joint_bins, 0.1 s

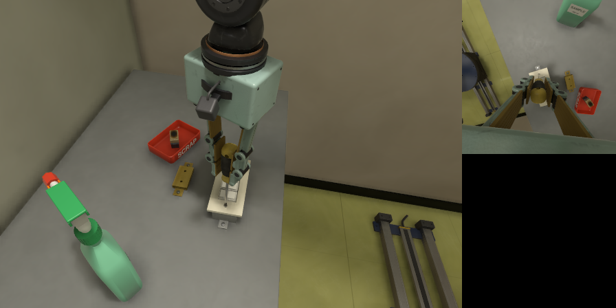R joints 12 55 77 0 48 103, 948 -197 205, 0 0 -100, 90 -43 0, 31. Torso joints 205. Base. Camera 904 151 631, 8 -67 -74, -98 -17 5

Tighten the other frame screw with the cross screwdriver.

128 128 128 128 128 128 0 128 128 128 128
